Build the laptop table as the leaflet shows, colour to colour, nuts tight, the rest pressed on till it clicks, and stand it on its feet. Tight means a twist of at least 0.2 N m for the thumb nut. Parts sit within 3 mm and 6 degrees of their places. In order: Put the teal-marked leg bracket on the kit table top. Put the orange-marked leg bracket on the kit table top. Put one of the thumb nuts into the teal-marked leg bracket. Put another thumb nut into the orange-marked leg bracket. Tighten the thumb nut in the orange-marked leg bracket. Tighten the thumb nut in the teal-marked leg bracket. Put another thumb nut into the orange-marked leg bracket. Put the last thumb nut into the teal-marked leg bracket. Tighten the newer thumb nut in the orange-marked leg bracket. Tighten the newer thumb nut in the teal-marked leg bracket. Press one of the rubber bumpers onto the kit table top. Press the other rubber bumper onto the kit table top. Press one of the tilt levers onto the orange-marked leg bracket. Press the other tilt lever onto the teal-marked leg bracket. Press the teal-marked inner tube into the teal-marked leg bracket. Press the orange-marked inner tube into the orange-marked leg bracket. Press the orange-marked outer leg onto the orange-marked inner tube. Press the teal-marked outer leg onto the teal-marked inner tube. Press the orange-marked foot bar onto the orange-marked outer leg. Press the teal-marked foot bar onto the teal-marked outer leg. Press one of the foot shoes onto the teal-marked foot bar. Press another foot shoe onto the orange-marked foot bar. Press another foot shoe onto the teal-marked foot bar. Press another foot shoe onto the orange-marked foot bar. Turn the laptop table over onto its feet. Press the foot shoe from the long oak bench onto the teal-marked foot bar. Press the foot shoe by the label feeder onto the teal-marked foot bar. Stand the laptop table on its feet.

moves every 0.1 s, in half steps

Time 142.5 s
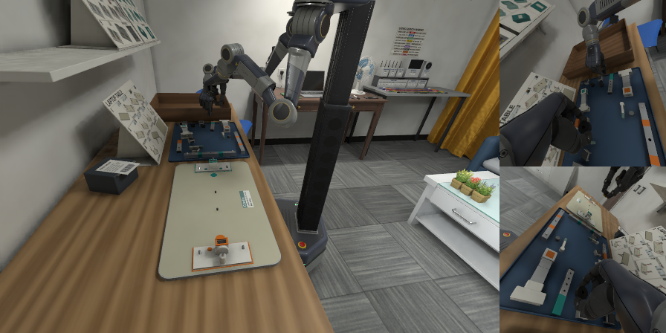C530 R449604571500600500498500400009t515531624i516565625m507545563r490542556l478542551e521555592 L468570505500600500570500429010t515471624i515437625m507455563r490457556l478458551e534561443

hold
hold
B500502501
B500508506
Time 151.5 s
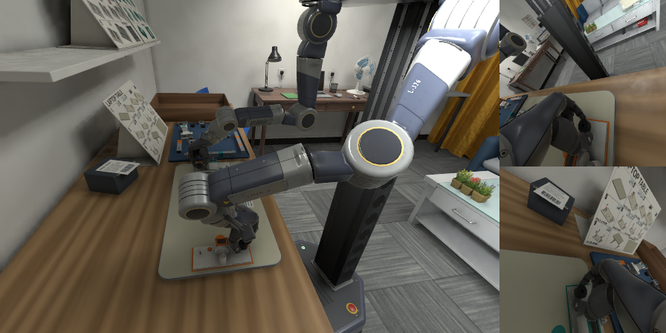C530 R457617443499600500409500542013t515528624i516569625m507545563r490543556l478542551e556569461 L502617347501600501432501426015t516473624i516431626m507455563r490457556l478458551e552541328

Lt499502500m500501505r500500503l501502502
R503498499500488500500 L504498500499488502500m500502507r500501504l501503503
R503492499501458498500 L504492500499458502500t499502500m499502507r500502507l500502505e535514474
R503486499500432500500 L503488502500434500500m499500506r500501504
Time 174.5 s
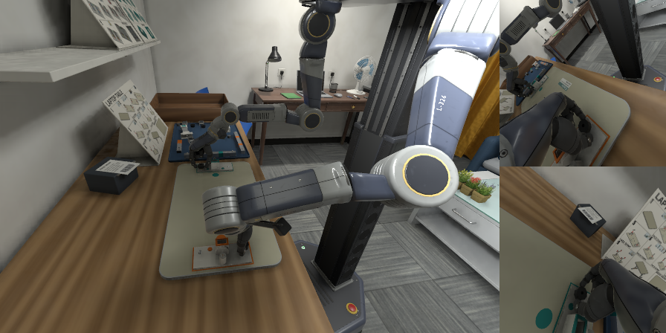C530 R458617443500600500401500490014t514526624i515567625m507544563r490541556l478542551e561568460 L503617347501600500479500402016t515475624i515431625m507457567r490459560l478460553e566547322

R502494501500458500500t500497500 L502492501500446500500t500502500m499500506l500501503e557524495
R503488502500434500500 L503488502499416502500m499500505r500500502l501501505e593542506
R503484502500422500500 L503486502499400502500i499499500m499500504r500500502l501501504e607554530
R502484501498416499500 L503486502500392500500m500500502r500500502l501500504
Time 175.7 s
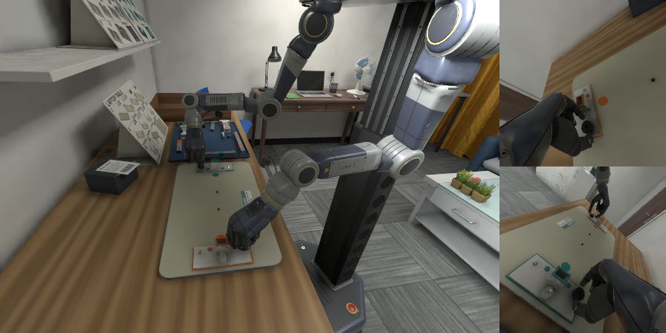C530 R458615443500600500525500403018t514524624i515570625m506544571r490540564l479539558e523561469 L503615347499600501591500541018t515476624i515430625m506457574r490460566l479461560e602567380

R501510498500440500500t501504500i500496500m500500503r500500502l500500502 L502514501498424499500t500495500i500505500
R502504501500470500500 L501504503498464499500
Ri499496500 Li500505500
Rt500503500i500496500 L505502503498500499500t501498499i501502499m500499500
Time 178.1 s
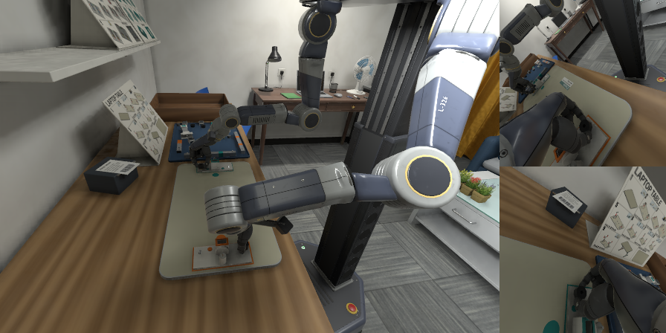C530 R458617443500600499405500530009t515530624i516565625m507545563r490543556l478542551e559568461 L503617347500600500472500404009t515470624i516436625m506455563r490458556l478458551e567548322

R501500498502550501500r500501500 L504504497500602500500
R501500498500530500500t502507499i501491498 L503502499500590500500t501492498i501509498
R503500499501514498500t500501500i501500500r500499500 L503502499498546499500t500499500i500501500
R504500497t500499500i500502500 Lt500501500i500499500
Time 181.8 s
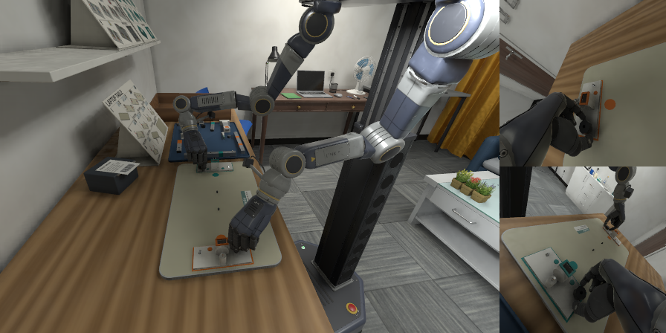C530 R458617443500600500550500413017t515524624i515570626m507544574r490540566l479539560e516558470 L503617347500600500572500570018t515476624i516431625m507457574r490460566l479460559e596563393

R506500501t500504500i499495500 Lt500496500i499504500
Rt500505500i499494500 L504500500500502500500t500495500i499505500
Rt500505500i500494500 Li500505500
Ri501496499 Lt500499500
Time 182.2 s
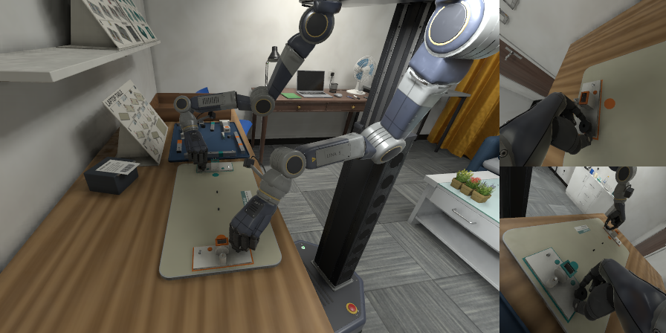C530 R458617444500600500550500413012t515527625i515566626m507544574r490540566l479539560e516558470 L503617347500600500572500569012t515472624i515434626m507457574r490460566l479460559e596563393

R503498499t501507498i502492497m500500498r500500498l500501498 Lt501494499i501508498m500500499r500500499
Rt501508498m500500497r500500497l501500497 Lt501487497i502513496m500500497r500500497l500500497
R503498499500508500500t501509498i501491498m500500497l501500497 L502500501500506500500t502484495i503517494
R503498499500540500500t501510498i501490498m500500497r500500497l501500497 L504502500500538500500i503515495m500500497r500500497l501500497
R503498499499574502500t500508498i500492498m500500497r500500497 L504502500502574501500i502516495m500500497r500500497l501499498
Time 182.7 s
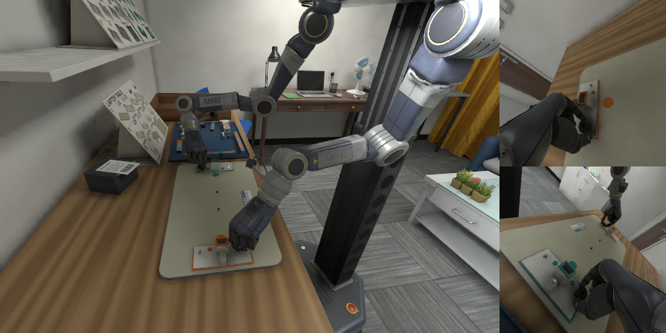C530 R458617444501600500544500410010t515529624i516564625m507544571r490540563l479539557e520560470 L503618347500600500576500565009t515470624i516436625m507456571r490460563l478460557e599565388

R503498499501590503500t501508498m500500497l500500498 L504500500502592501500t501485496m500500497l501499498
R503498499502596501500m500500497r500500497l500500498 L502500501500596500500i502517495m500500497r500500497l500500498
R500498500500598500500m500500497l500500498 L500500500500598500500m500500497l500500498
R502500501500604500500t502509498i501491498m500500497r499501498l500501498 L502500501503606499500t501486496i503516495m500500497r500499497l500500498e484496356
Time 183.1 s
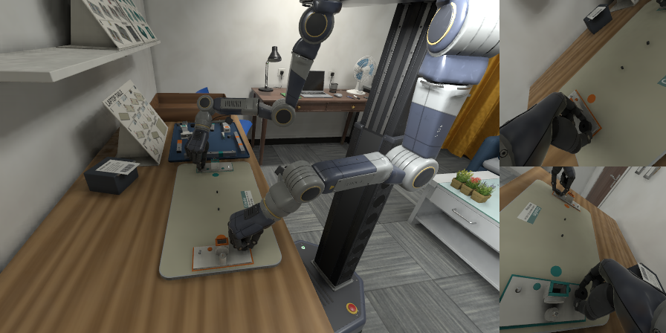C530 R459617443500600500467500406010t514529624i515565625m507544567r491540559l479539553e540567464 L503618347500600499600500491009t515470624i515437625m507456567r490460560l479460554e602568366

R502498501502608501500i501489497m500500497r499501498 L504500500503612499500t500487496i502514496m500500497l500499498
R502498501502600501500t502510498i502488497l500501499 L505502498503602499500t500489497i502511497r500499498l500499498
R502498501499588502500t502510497m500501498r500501498l500501499 L505502498502588501500t500491497i501510497m500499498r500499498
R502498501499582502500 L504500500502582501500t499493498i501508497
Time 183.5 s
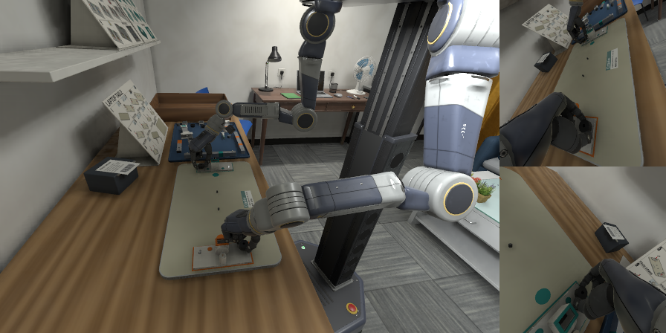C530 R458617443501600500411500455009t515530624i515565626m507544564r490541557l478541552e558568460 L503618347500600500565500424009t516470624i515436625m507456564r490459557l478459551e593562335

R503500502502576501500t501508498i501489497r500501499l500501499 L503500499501578498500i501508498r500498499
R502500501503572499500r500502499 L503500499501574498500t500492498i502510497
R502500501500572500500t501507498i501490497 L503500499502572501500t500487496i502515495
R502498501500576500500 L503500499500572500500t501485496i503517495
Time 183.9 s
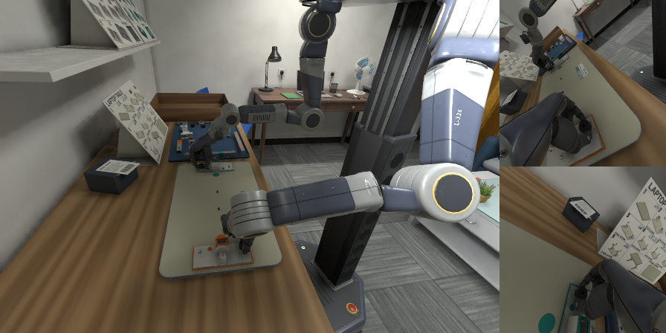C530 R458618443501600500400501504010t515530624i515565626m507545563r490543556l478542551e561568460 L503618347500600500520500402010t515470624i515436625m507455563r490457556l478459551e577553324

R503498502500578500500t501506499i501492498 L503498499500570500500t500486496i502515495e421456486
R501498503502556501500t500503499i500496499 L503498499500548500500t500494499i501507499
R502498501502524501500t499500500i500501500 L503498499500520500500t500501500i500499500
Rt500499500i500502500 Lt500502500i500498500
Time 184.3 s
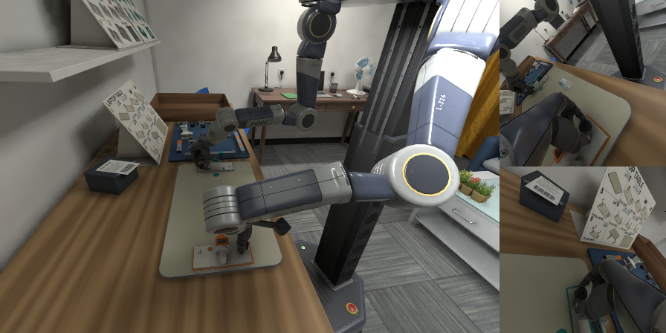C530 R458617444500600500413500549012t514528624i515565625m507545563r490543556l478542551e555569461 L503618347500600500477500403011t515471624i515435626m507455563r490457556l478459551e566547322

Rt500498500i500503500 Lt500503500i500497500
R502498501t500496500i500504500 Lt500503500
Li500498500
Rm500499504r500498502l500499501 Lt500502500m500501505r500500503l500500503
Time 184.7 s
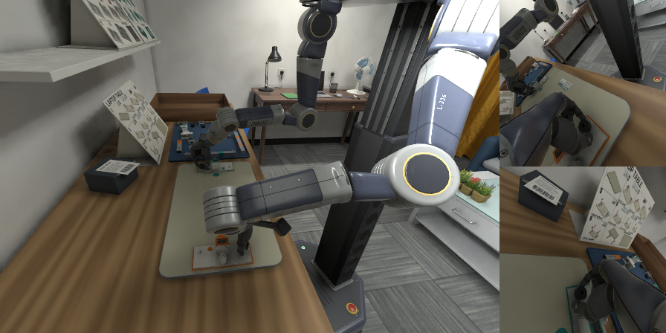C530 R459617444500600500413500549017t514525624i515570626m507545563r490543556l478542551e555569461 L503618347500600500477500403015t515474624i515432625m507455563r490457556l478459551e566547322

Rm500498507r500499503l501498505 Lt500502500i500499500m500502507r500501504l500501503
Rm499498507r500498507l500499504 Li500499500m500501507r500502507l501502506
Ri500499500m499500506r500498505l501498504 L502498501500498500500m500500502l500501503
R502496501500476500500t501500500m500500502r500500502l501498503 L502496501500476500500m499500502r499499503l500500503
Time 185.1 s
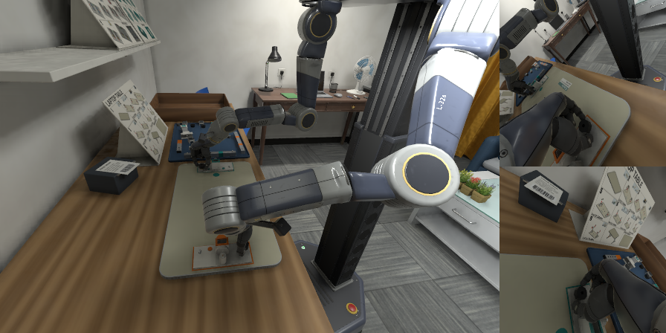C530 R459617444500600500413500549017t514524624i515571626m506543571r490541562l478540555e555569461 L503617347500600500477500403017t515475624i515431625m507457570r490459563l478460556e566547322

R502492501498444499500m500500502r500500502l501499503 L502492501500446500500m499500502r500500502l500500502
R504488500498428499500m500500502 L504490500500428500500r500500502
R503488502499424502500r500500502 L503488502499424502500m500500502r500501502
R501490503501424503500r500500502l500500501 L502488501499426502500m500500502l501500501e576538528
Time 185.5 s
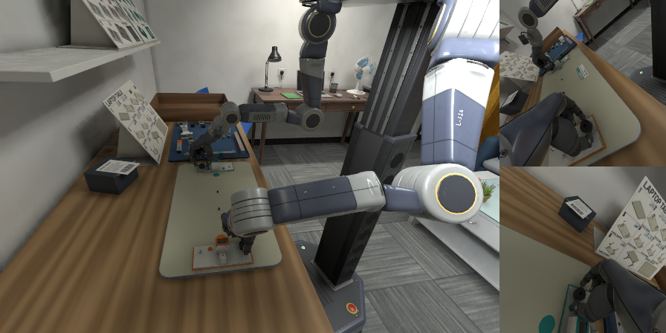C530 R459616443501600500400501508017t515524624i515570626m506543573r490541564l479539558e561568460 L503616347500600500519500402017t515476624i515430626m506457572r490459565l478460558e582555324

R501490503500424500500m500501501l500500501 L501490503500428500500e570534539
R499494502500420500500r500500502 L501496503500424500500m500499502
R500498500500416500500 L501498503500418500500m500499501l500501501
R502500501500410500500 L501498503500412500500
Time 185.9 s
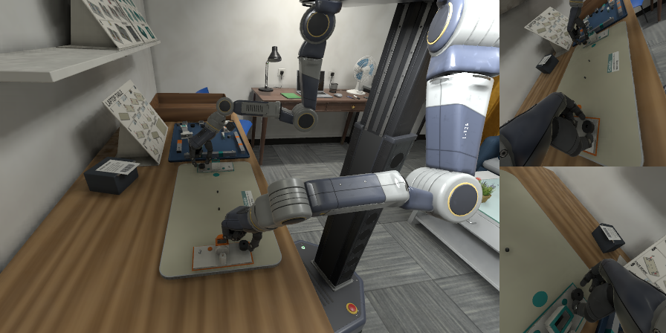C530 R459614444500600501413501450017t515524624i515570626m506543574r490541566l479539559e555568460 L503615347500600500571500429017t515476624i515430626m506457574r490460566l479460559e597564338

R502498501498400499500e416496527 L501498503498404499500
R502500501498394499500 L501500503498396499500
R503504504500396500500 L501504503498398499500
R502506501500398500500 L503508502498402499500e499490614
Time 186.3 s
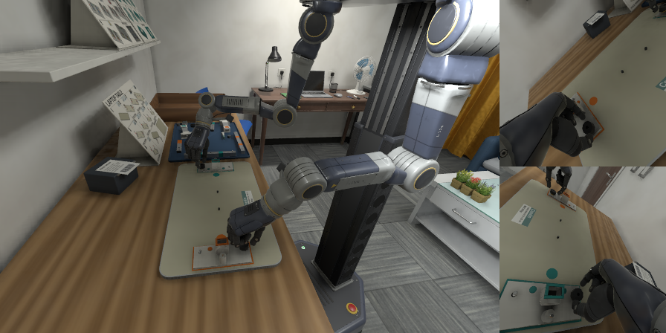C530 R459615444499600500481500402017t515524624i515570626m506543574r490541566l479539559e536566466 L503615347500600501600500507017t515476624i515430626m506457574r490460566l479461560e602568370

R503510499501402498500 L504514500498406499500e485482601
R503512499501406498500 L504516500498408499500
R503508499500428500500t500505500i500494500 L502510501498430499500t500496500i500505500
R502502501500468500500 L501504503498468499500
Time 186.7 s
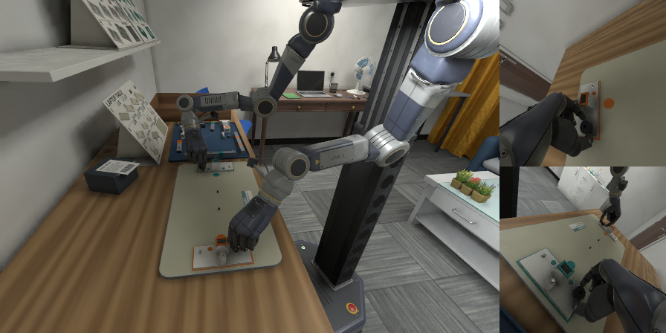C530 R458617444500600500543500410017t515524624i515570626m506543574r490541566l479539559e517558470 L503617347499600501577500563017t515476624i515430626m506457574r490460566l479461560e596563392

Rt500505500i500495500 Li500506500
R505498498500500500500t500503499i501495498r500500499 Li500503499l500500499
Rt501509498i502489497m500500497r500500497l500501498 Lt501493499i501507498m500500498r500500498l500499498
Rt501513496i502486496l501500497 Lt501488497i502511496m500500497r500500497l501500497
